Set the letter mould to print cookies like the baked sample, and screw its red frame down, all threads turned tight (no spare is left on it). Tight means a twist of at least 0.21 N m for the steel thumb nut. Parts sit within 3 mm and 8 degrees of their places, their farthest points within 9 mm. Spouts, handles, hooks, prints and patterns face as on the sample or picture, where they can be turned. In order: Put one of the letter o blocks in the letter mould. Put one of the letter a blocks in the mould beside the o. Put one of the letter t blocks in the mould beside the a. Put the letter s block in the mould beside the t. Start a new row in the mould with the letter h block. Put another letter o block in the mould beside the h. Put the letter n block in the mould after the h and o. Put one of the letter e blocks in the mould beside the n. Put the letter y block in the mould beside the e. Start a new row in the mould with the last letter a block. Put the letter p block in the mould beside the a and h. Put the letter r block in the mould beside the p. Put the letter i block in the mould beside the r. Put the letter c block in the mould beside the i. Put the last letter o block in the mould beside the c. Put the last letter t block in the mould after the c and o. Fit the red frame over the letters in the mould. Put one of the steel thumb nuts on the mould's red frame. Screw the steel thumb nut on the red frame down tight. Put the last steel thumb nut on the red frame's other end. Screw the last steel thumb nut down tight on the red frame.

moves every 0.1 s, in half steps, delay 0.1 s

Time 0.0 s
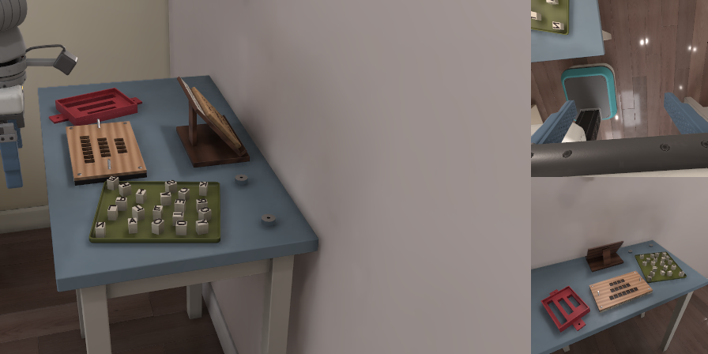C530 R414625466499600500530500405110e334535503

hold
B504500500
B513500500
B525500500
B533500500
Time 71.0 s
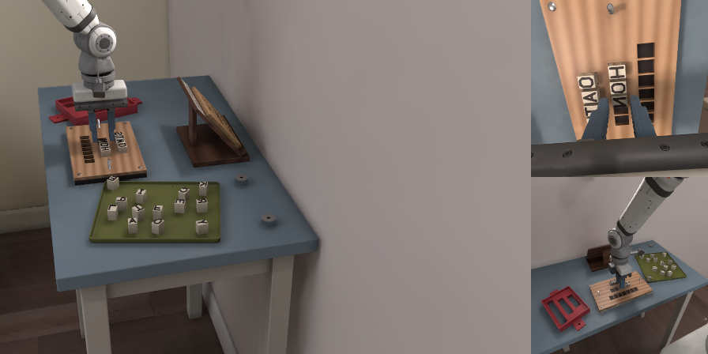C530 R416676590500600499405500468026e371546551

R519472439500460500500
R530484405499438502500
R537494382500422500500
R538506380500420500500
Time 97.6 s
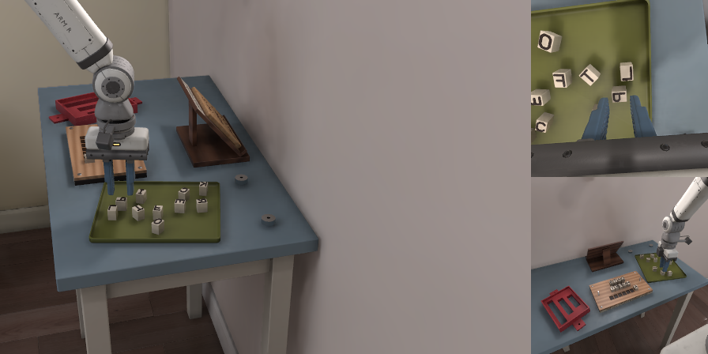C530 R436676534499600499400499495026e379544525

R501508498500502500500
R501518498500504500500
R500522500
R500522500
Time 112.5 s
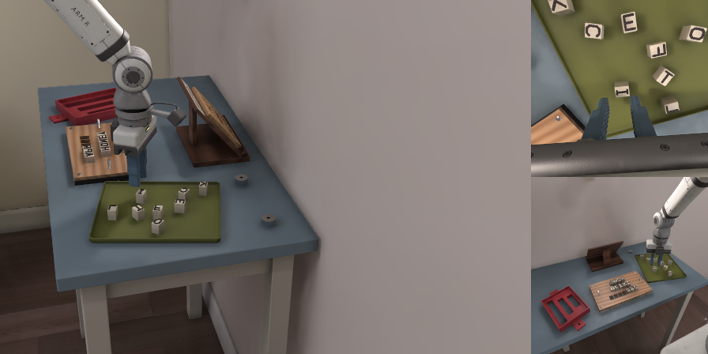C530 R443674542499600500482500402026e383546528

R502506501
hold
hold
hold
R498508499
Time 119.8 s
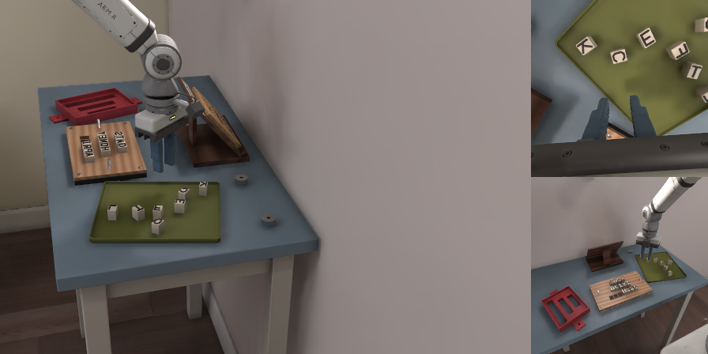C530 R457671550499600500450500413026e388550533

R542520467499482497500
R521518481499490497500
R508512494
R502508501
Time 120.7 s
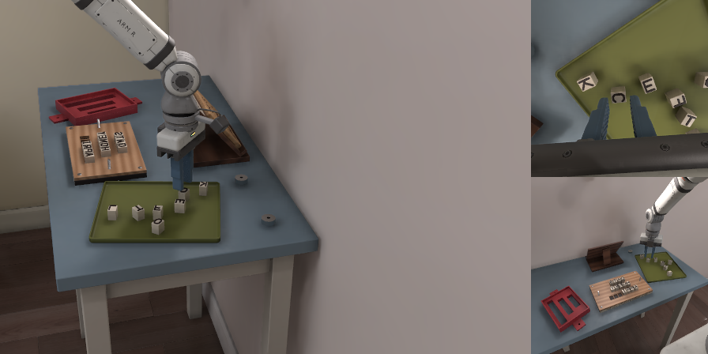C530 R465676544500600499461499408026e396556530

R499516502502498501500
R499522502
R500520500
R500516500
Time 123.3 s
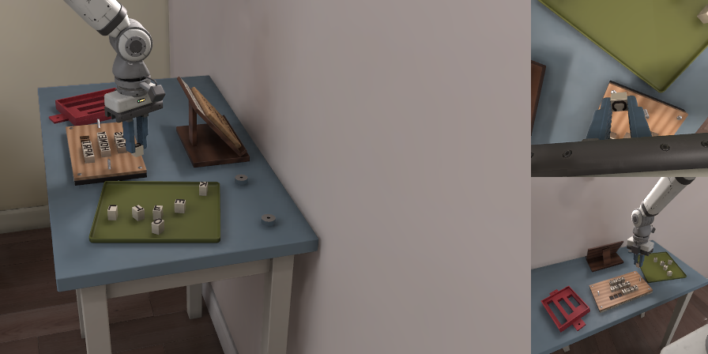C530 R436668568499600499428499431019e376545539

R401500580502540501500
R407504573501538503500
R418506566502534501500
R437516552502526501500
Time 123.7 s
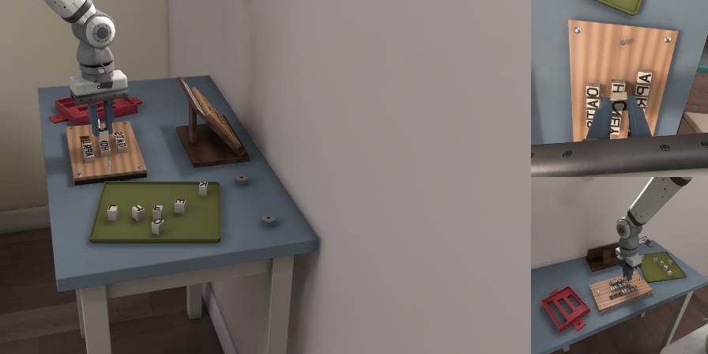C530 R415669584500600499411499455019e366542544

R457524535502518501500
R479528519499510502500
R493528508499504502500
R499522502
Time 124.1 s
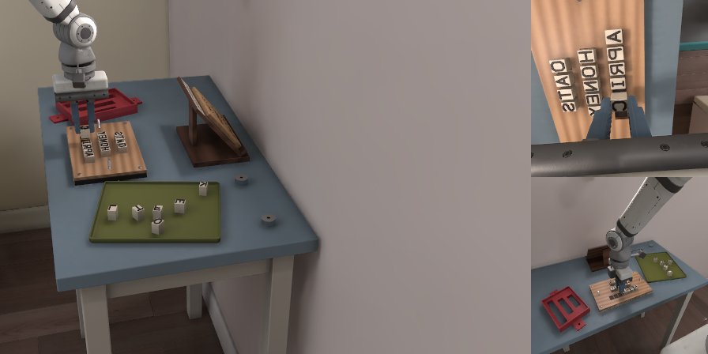C530 R405672592500600499405500468019e364543549

R500516500
hold
hold
hold
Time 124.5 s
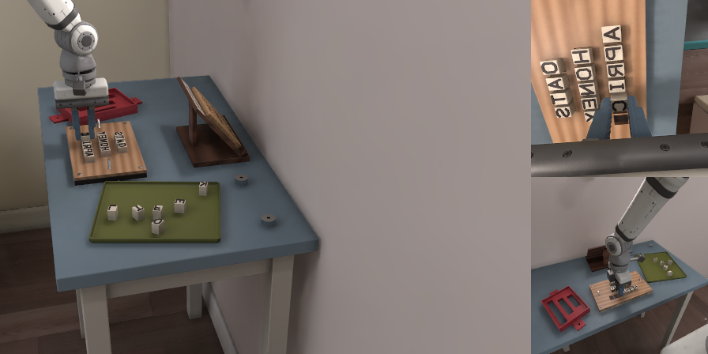C530 R405677593499600499405499469019e366544552

R500500500
R501504498
R501506498
R500508500501502498500
R500510500
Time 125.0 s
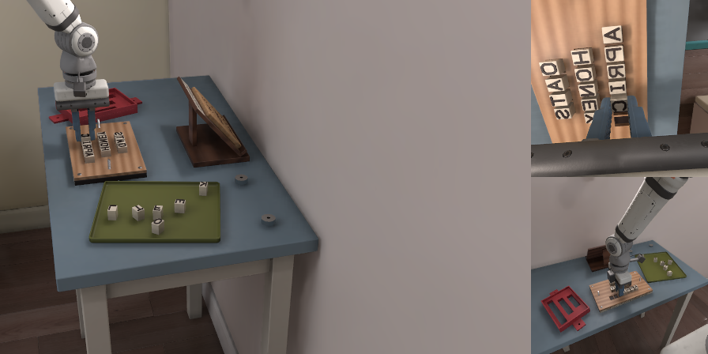C530 R405678592499600499405499469019e367545552

R500512500500500500500
R500510500
hold
R500502500
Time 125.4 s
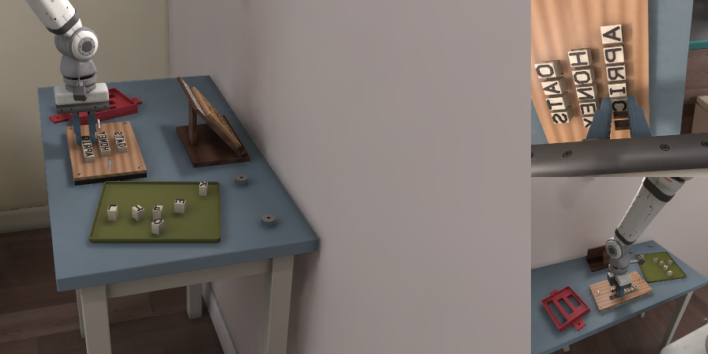C530 R405680592500600499405499469019e368545553

hold
hold
R500500500
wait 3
R500500500500500500510
R500500500500500500507
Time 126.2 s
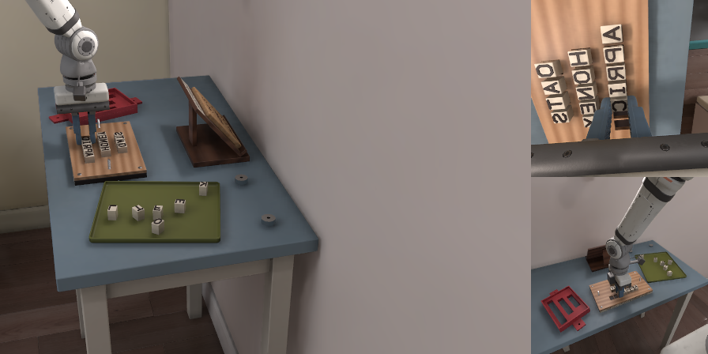C530 R405680593500600499405500469019e368545553

hold
hold
R500496500
R500490500
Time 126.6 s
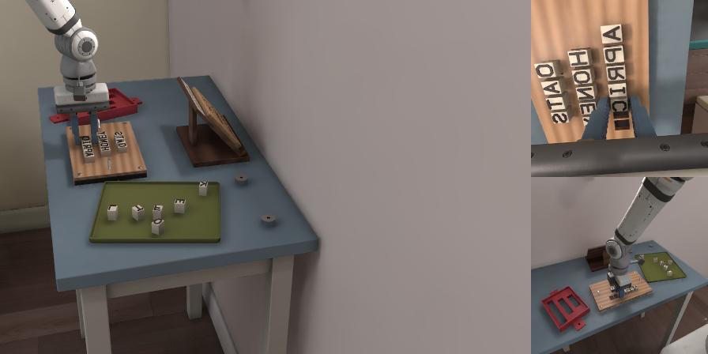C530 R405680593500600499405500469026e368546553

R501482498
R501472496
R509466486500496500500
R521466467500490500500
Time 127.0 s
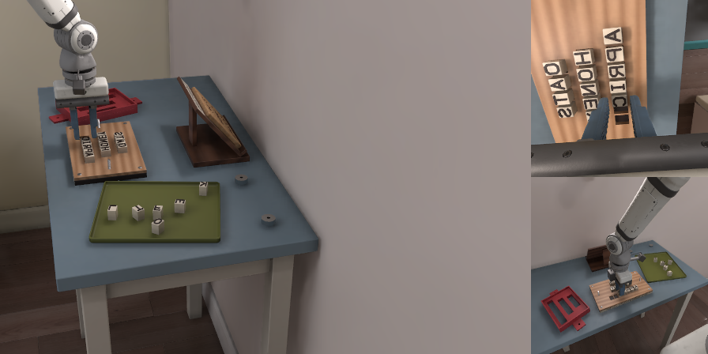C530 R406675592500600499405500469026e366544551

R537474444500484500500
R553486420500476500500
R565496401500470500500
R571500390500468500500
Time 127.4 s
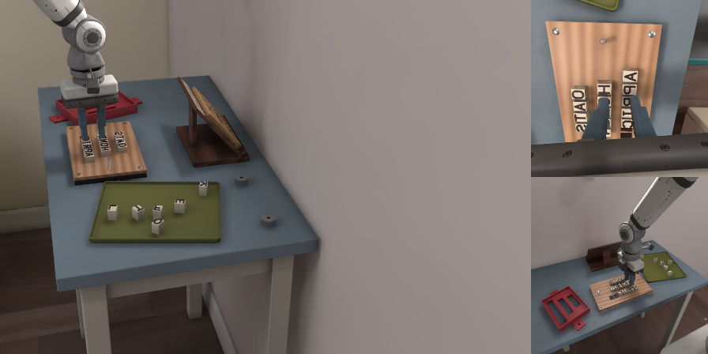C530 R415671579500600500410500456026e365541543

R572500386498466499500
R574500385498464499500
R574500385498464499500
R574500385498466499500
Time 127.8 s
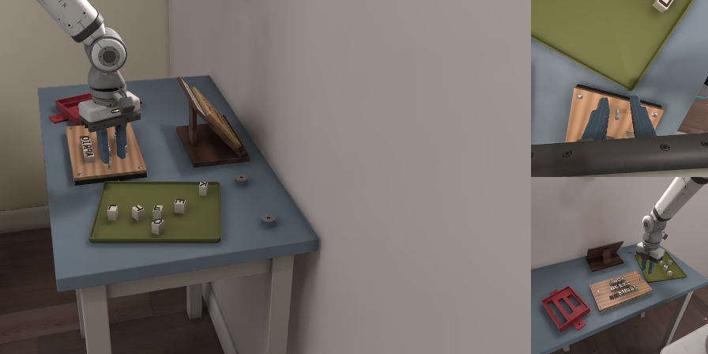C530 R428670558499600500422500437026e372542534

R574500385498466499500
R576500386498466499500
R571504390498466499500
R562512402499470497500
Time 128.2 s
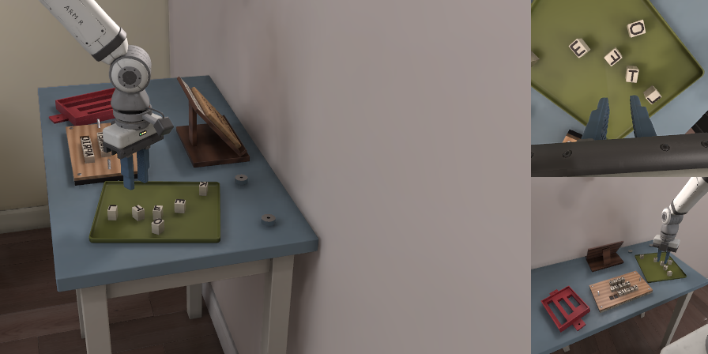C530 R446670531499600500443500418026e380545524

R550516421498476499500
R536520446498484499500
R522520471498492499500
R508516488
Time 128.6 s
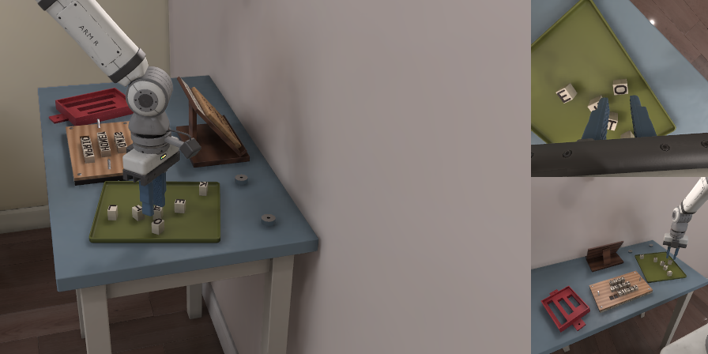C530 R455674516499600500456500410026e389549517

R501510496
R500504500
hold
hold
R500508500500498500500
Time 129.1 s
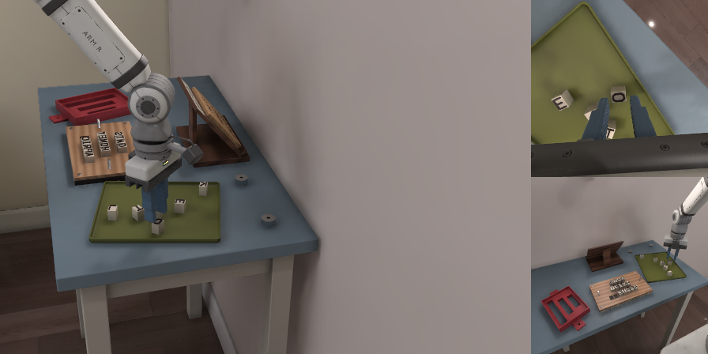C530 R456676515499600500456499410026e391551517

R500518500
R502522501
R502522501
R500516500
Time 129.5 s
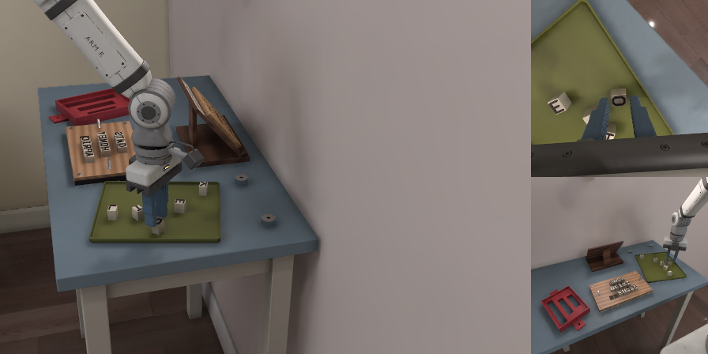C530 R456679515499600500457499410026e393552517

R497512501
hold
R500502500
hold
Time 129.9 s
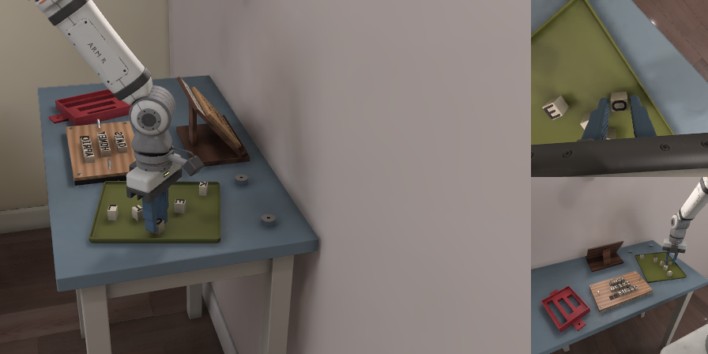C530 R456682516499600500457499410026e394553517

R500500500500500500486
R500498500
hold
hold
hold
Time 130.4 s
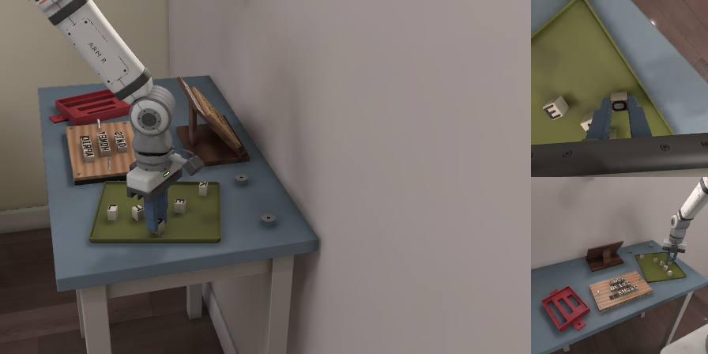C530 R456682516499600499457499410019e394553517

hold
hold
R500500500500500500490
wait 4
R500492500
R500480500
R497468503
R493458508500502500500
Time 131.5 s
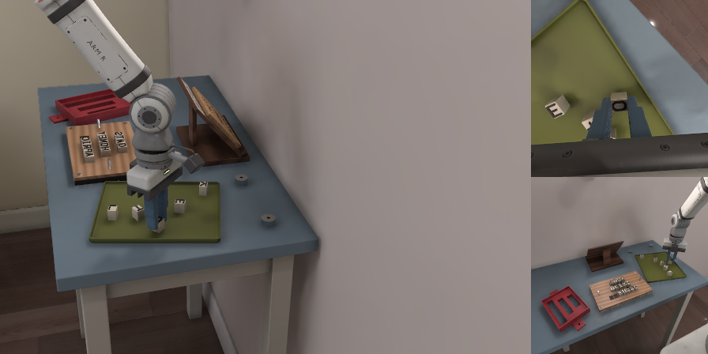C530 R456680516499600499457499410019e393552517

R483456526500508500500
R468458549500514500500
R451470577500522500500
R438480596502528501500
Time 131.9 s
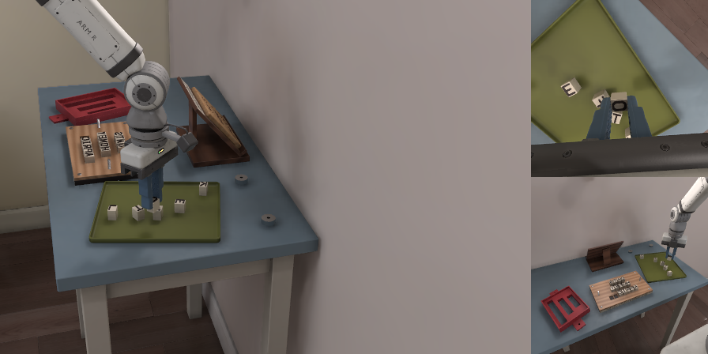C530 R452671521499600499452499412019e386547519

R432492609502530501500
R428498614502532501500
R425500617500532500500
R425500617502534501500
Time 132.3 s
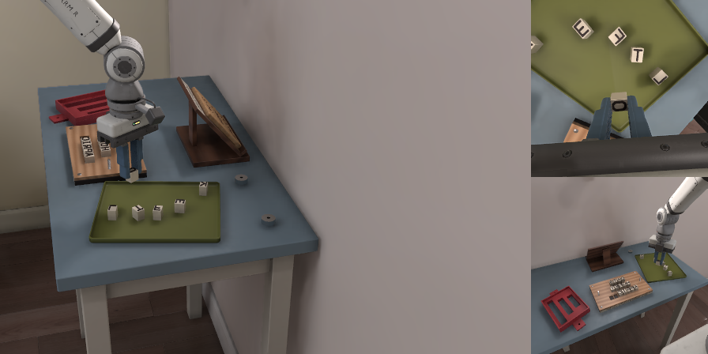C530 R438669543500600499434499425019e376543528

R425500617502534501500
R428500616502532501500
R427500617502532501500
R428500616502532501500
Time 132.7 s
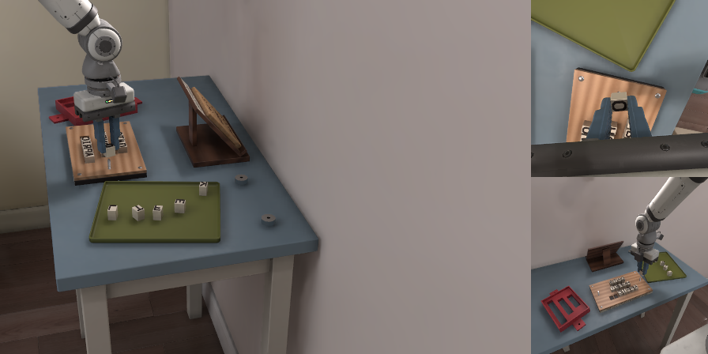C530 R424669564500600499420499440019e368541537

R430502608501532503500
R438508598501528503500
R453516575502520501500
R469522551502514501500
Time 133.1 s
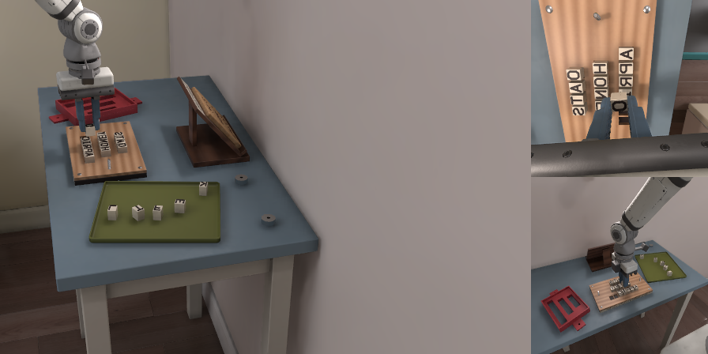C530 R408669590500600499407499463019e363542547

R485526527502508501500
R496528511
R499524502
R500516500
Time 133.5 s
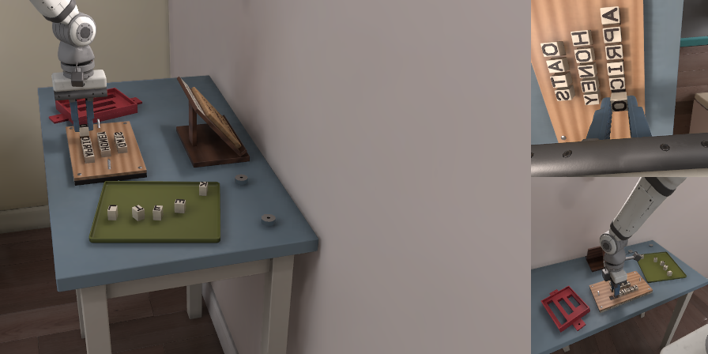C530 R404675597500600499405499469019e364544552

hold
R500502500
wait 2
R500502500
R502504501500502500500
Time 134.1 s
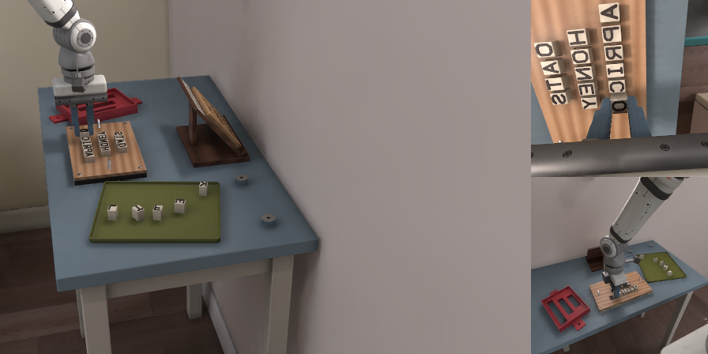C530 R404677597500600500405499469019e366545554

R502508501
R500510500
R500510500
R500508500
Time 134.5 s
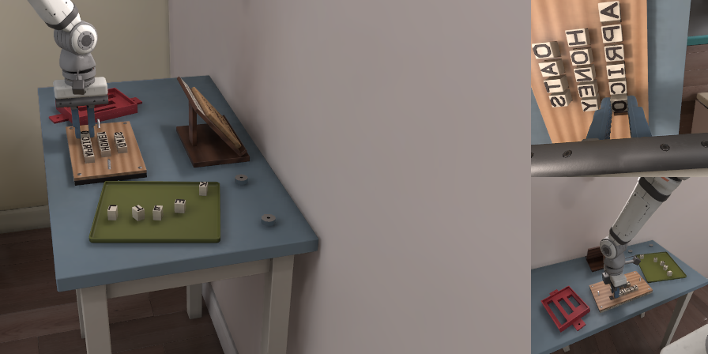C530 R404678597500600500405499470019e366546555

R500506500
hold
hold
R500500500500500500510
R500500500500500500507
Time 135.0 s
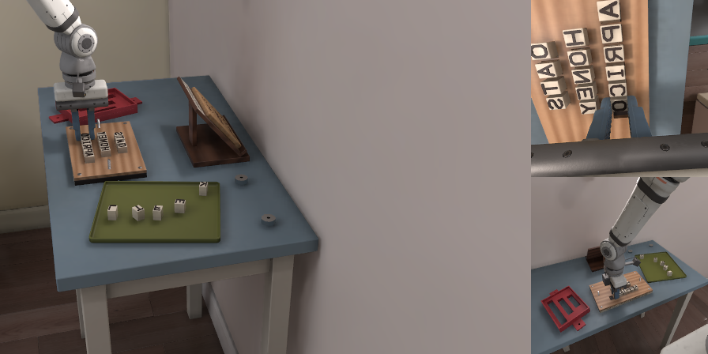C530 R404680597500600500405500470019e367546555

hold
hold
hold
R500492500
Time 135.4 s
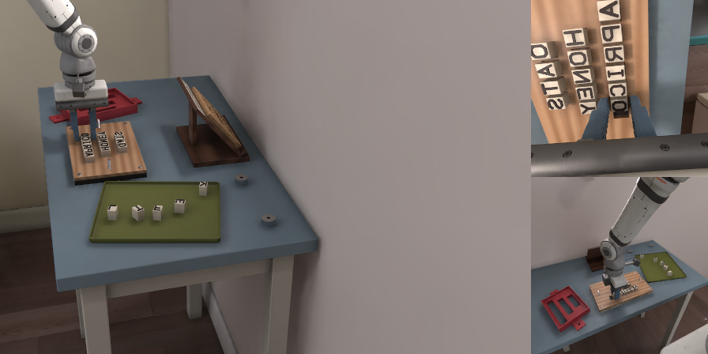C530 R404680597500600500405499470026e367546555

R501484498
R501474496500502500500
R505466491500504500500
R517466472500512500500
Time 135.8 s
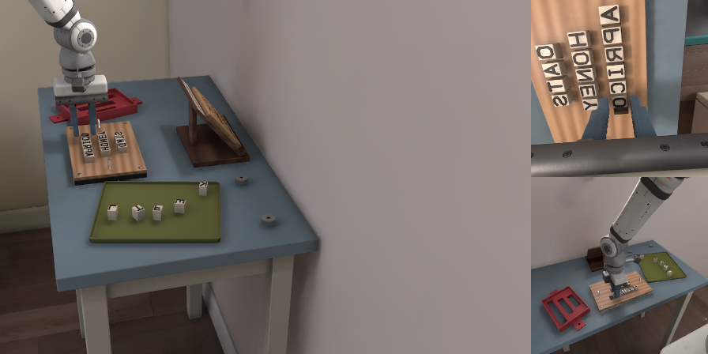C530 R404677597500600500405499470026e366545553

R530472446500524500500
R549482419500538500500
R560492397498548499500
R569498383498552499500
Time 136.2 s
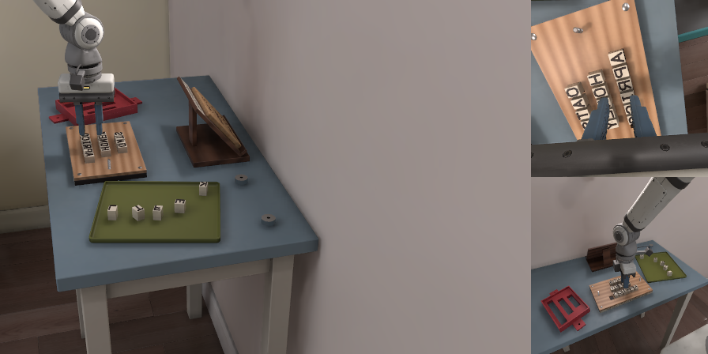C530 R412671584500600500400500491026e365542545

R572500378500556500500
R573500376500558500500
R575500377498556499500
R575502377498556499500
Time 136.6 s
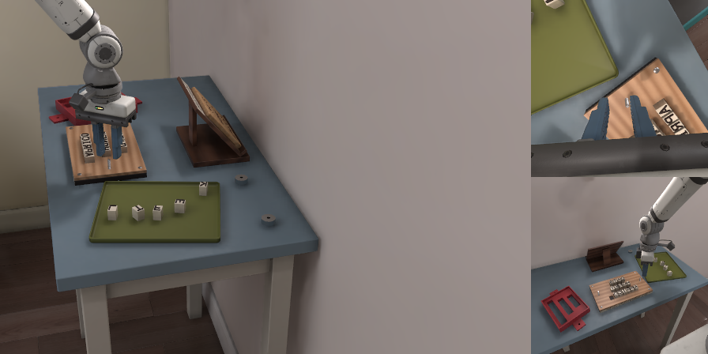C530 R427670558499600501405499532026e370541535

R573504376498556499500
R565508388498550499500
R555514406498542499500
R540520435498530499500
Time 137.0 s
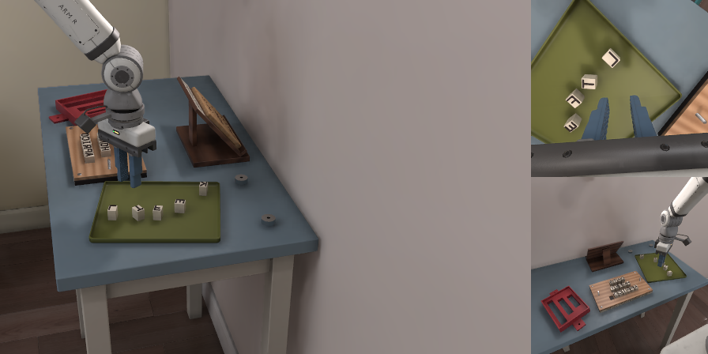C530 R441672534499600501424499565026e378544525

R525520460498520499500
R512516483
R504512495
R500506500
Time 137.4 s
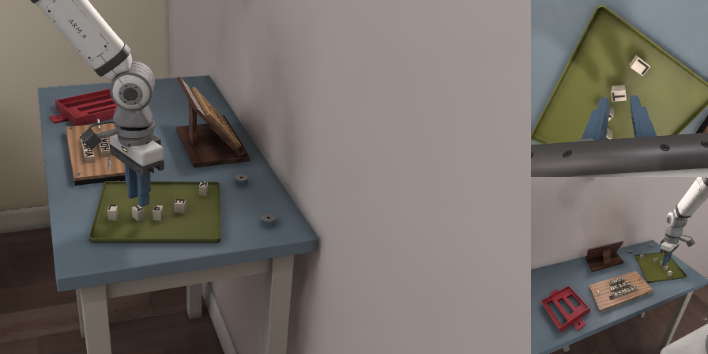C530 R446675527499600500433499574026e385547522

R500502500
hold
hold
R500508500
R498516499500502500500
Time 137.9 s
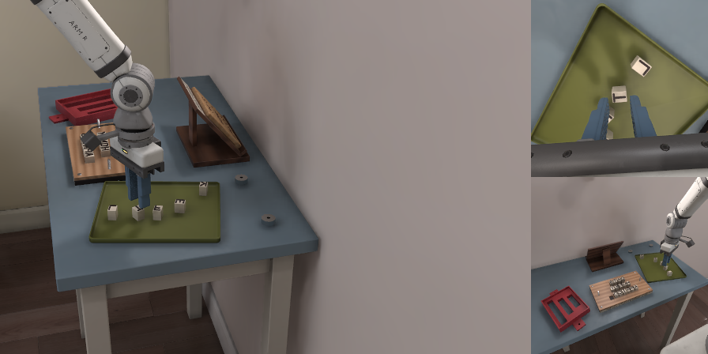C530 R446676526499600500433500574026e385547522

R498522499
R500522500
R500516500
R500510500
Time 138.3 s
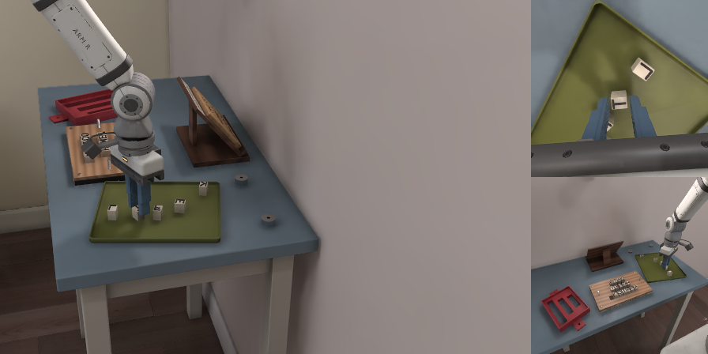C530 R446681526499600500433500575026e388549522

R500506500
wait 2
R500498500500500500486
hold
R500500500
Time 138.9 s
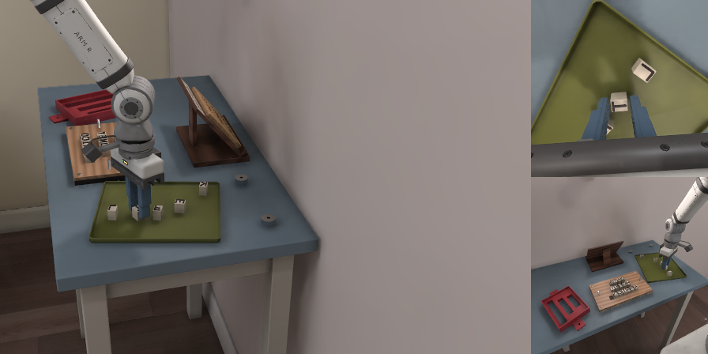C530 R446682526499600500433500575026e389549522

hold
hold
hold
hold
R500500500500500500490
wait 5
R498492499
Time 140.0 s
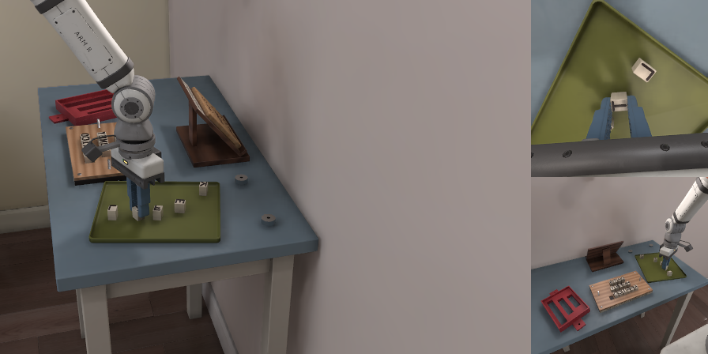C530 R446682526499600500433500575019e389549522

R498482499
R497468503500498500500
R495458509500496500500
R486454525500490500500
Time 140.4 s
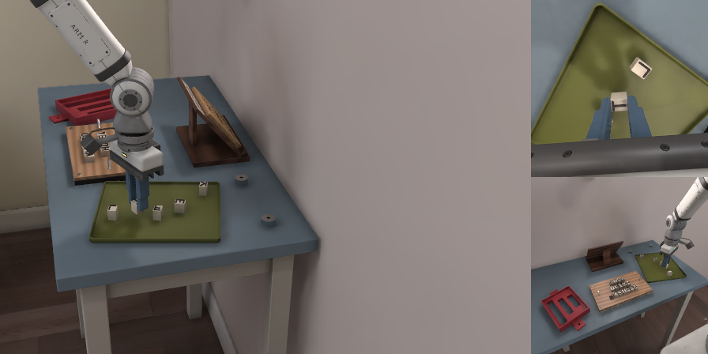C530 R446677527499600500433500574019e386548522

R475458545500480500500
R461470570500470500500
R449482589500462500500
R441492601500456500500
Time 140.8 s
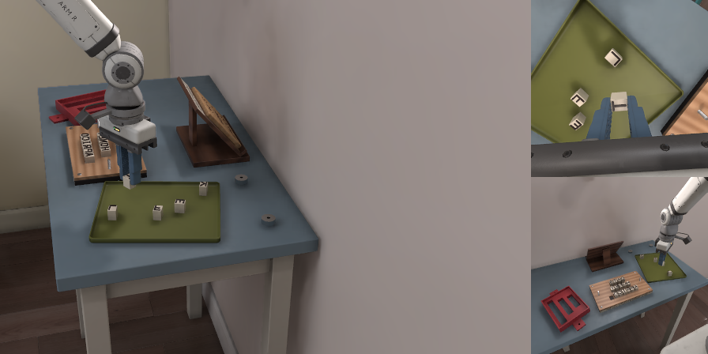C530 R439669538500600499421500561019e378543525

R439496607502452501500
R439500607501452503500
R439500607501454503500
R438500608502454501500
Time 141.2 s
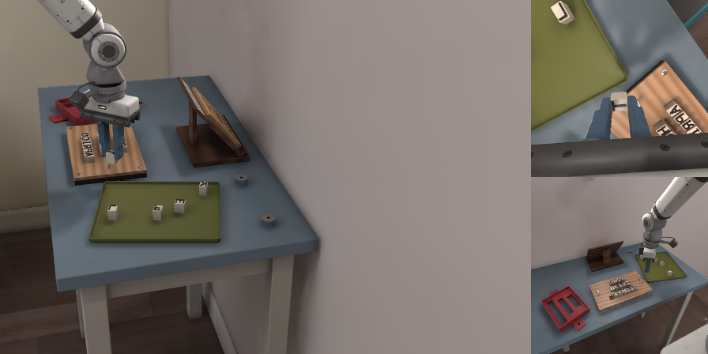C530 R426669560500600499405500531019e370541533

R438500608502452501500
R436500608502452501500
R439502607502454501500
R443504599502456501500
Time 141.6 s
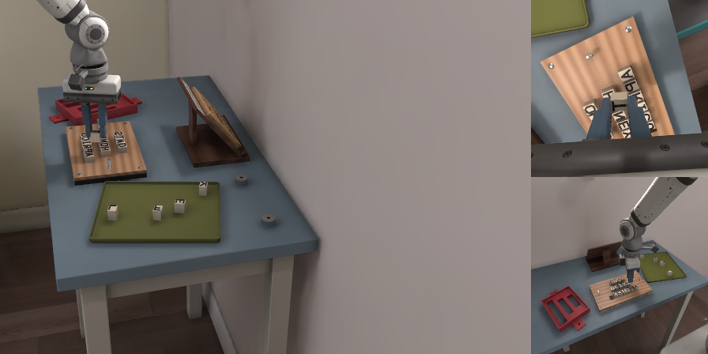C530 R413668583500600499400500497019e365541542

R449508589499460502500
R461516570499470502500
R474522548502480501500
R488526525502490501500
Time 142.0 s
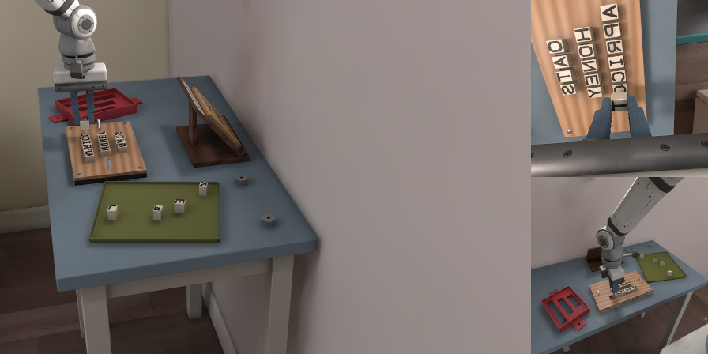C530 R403671600500600498404499471019e363543551

R495526509
R499524502
R501516498
hold
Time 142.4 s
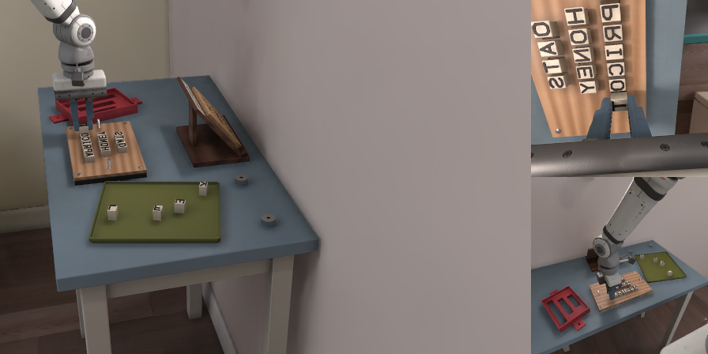C530 R402676602499600499405499468019e365546556

R500502500
hold
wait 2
R501502498
R501506498
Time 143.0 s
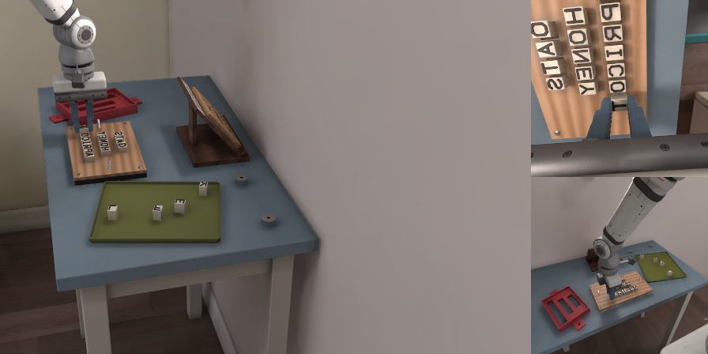C530 R402677602499600499405499469019e365546556

R500510500
R500510500
R500510500
R500508500
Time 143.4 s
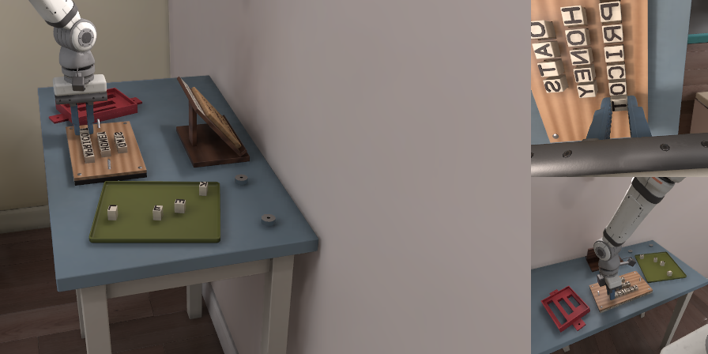C530 R402679602499600499405499469019e366547557

hold
hold
R500500500500498500510
R500500500500498500506
hold
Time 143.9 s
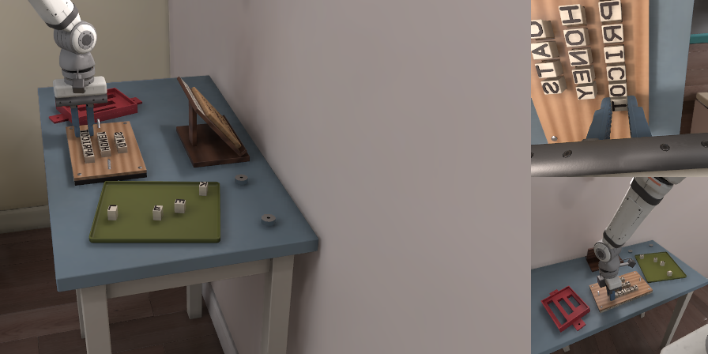C530 R402680602500600499405499468019e367547558

hold
hold
hold
hold
hold
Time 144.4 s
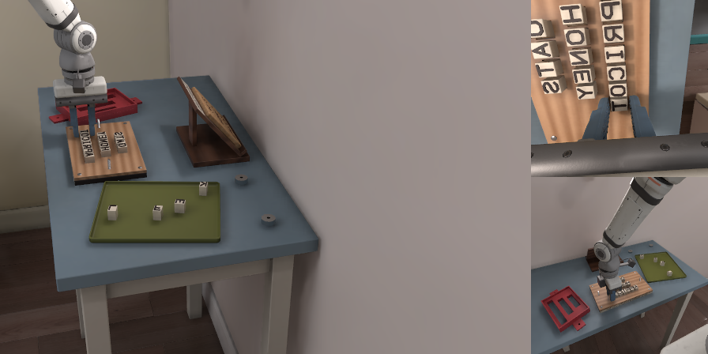C530 R402680602500600499405499468025e367547558

hold
R500492500
R500484500
R499474502500498500500
R501468504500494500489
